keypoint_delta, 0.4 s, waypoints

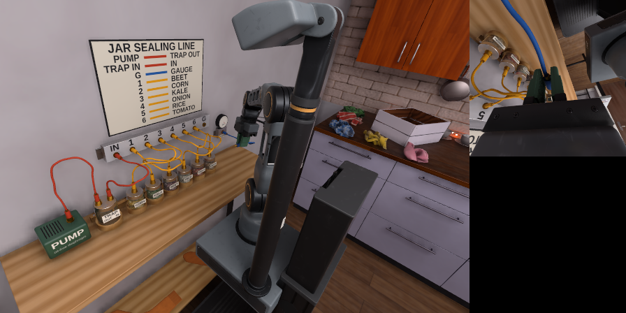R 81 483 896, -12 99 -8, 59 1 -81, 14. Base. Camera 757, 5 53 85, 99 -10 0

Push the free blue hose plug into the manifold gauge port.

R472444546512501510480501525 B500500500
